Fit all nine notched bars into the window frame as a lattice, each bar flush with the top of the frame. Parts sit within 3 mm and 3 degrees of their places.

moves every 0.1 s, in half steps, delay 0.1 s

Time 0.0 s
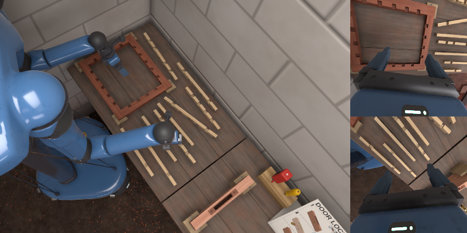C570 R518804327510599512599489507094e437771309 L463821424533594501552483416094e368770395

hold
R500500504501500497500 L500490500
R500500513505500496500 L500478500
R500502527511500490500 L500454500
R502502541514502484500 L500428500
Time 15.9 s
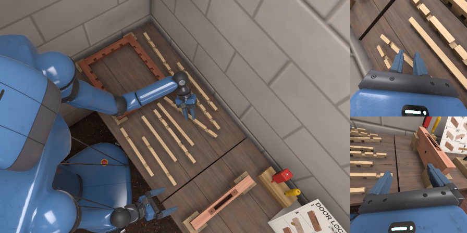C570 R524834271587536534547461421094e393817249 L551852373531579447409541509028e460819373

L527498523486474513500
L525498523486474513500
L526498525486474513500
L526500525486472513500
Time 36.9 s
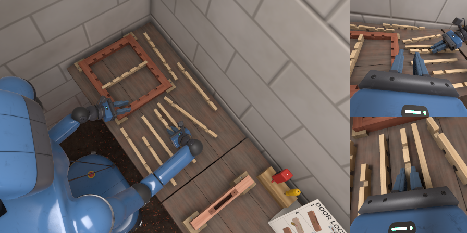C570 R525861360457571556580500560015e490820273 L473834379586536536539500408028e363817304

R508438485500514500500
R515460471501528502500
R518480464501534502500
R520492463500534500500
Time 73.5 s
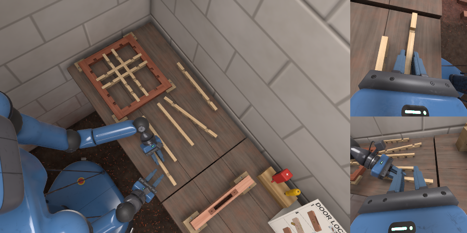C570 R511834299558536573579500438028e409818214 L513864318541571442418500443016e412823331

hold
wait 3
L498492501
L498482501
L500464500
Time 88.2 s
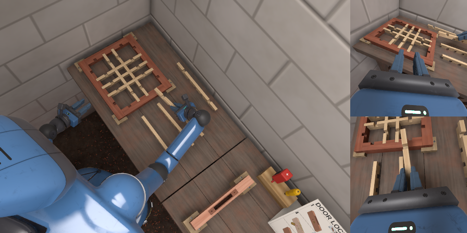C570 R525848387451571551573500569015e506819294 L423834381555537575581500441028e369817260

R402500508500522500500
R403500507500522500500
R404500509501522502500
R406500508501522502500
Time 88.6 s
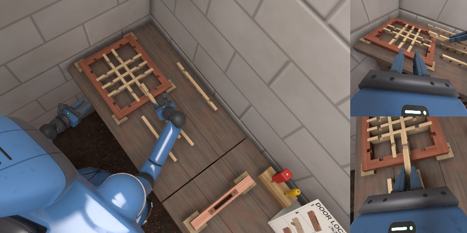C570 R503848389461571559583500555015e492825284 L423834381555537575581500441028e369817260

R417500507500520500500
R429498506500516500500
R451500504500510500500
R472500502500506500500
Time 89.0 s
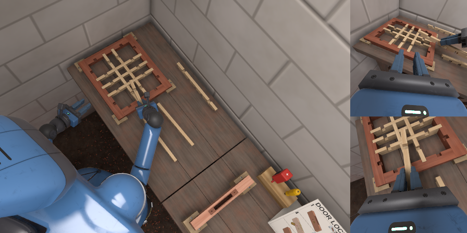C570 R485848391470571564591500542015e485827278 L423834381555537575581500441028e369817260

R489500501
R497500499
hold
hold
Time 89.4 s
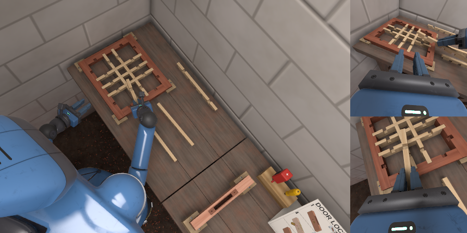C570 R481849391472571565592500539015e484827277 L424834381555537575581500441028e369817260

B502502503
B509505511
B518510522
L499502507500500500500 B526516532
B532520539
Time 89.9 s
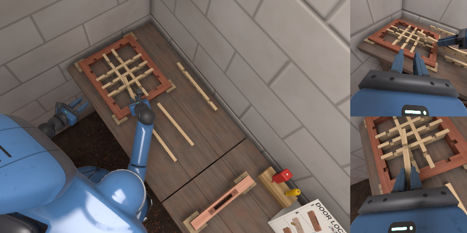C570 R476848396470570564590500543015e483827283 L419833384552536577583500444028e368817263

B535521543
L498502501 B535521544
B531520541
B526516534
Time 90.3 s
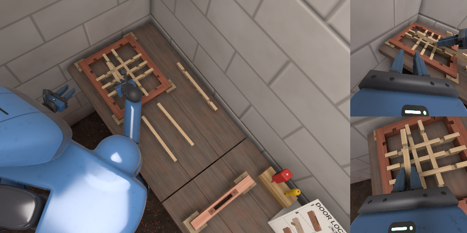C570 R455849420462571559584500554015e476827307 L400834401542536583589500455028e366818273

R500496496 B519511525
B510506514
hold
hold
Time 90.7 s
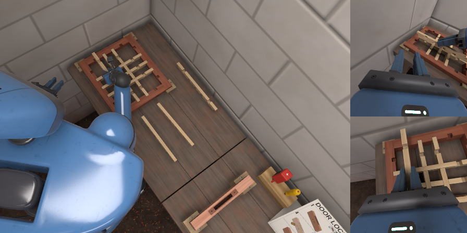C570 R440849433458571556580500560015e471827322 L387834410535537586593500462028e363818278

hold
hold
hold
hold
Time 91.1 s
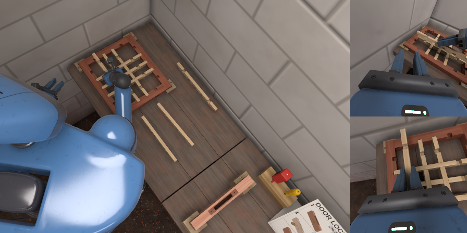C570 R441848431457571556580500560015e471827321 L388833408535536586593500462028e363817278

hold
hold
hold
hold
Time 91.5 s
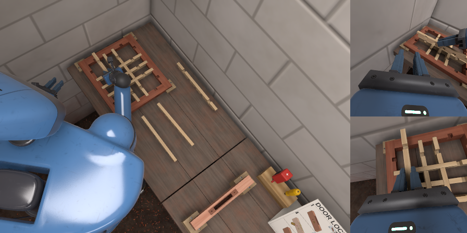C570 R441849432457571556580500560015e471827321 L387834409535536586593500462028e363818278

R500510500
R497520499
R499528498
R499530498
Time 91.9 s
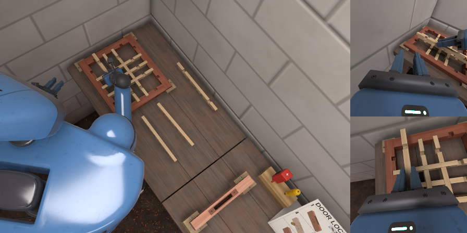C570 R441851432457571556580500560015e471827321 L387834409535536586593500462028e363818278

R500524500
R500514500
R500506500
hold
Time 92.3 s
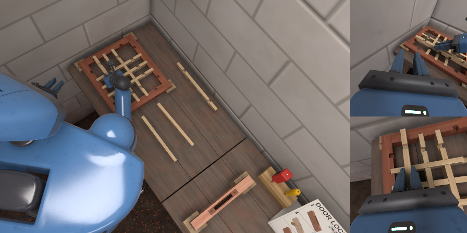C570 R441856432457571556580500560015e471828320 L387834409535536586593500462028e363818278

hold
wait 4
R500502500
R498506501
R498508501
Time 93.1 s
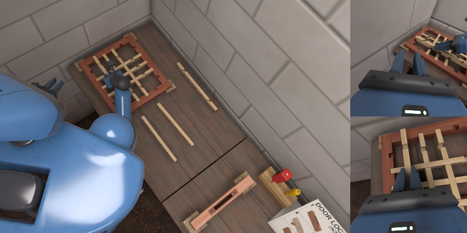C570 R441857432457571556580500560015e471828320 L387834409535536586593500462028e363818278

R500508500
R500508500
R500510500
R500510500
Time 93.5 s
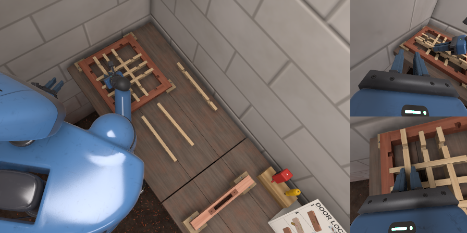C570 R440859432457571556580500560015e471828319 L387834409535536586593500462028e363818278

R499508498
R499508498
R500510500
R500510500
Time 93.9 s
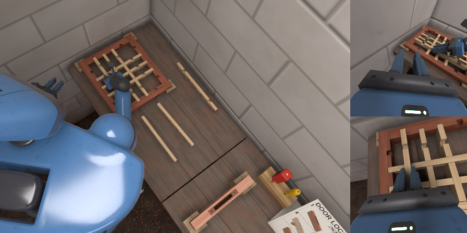C570 R440861432457571556580500560015e471828319 L387834409535536586593500462028e363818278

R500510500
R500512500
R500510500
hold
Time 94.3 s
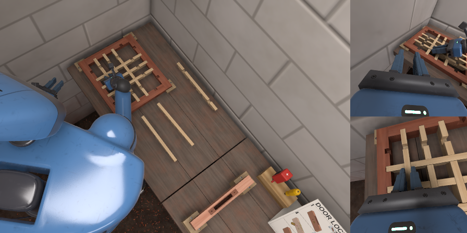C570 R440863432457571556580500560015e471828319 L387834409535536586593500462028e363818278

R500502500500500500500
hold
hold
R500502500500500500513
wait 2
